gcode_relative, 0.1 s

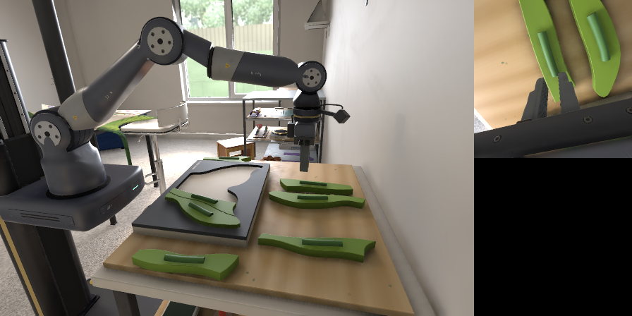R 687 112 80, 0 0 -100, -8 -100 0, 18. Base. Camera 678 -548 348, -24 90 -35, 97 24 -4

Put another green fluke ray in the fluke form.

G91 G1 X7.6 Y-0.8 Z-8.5
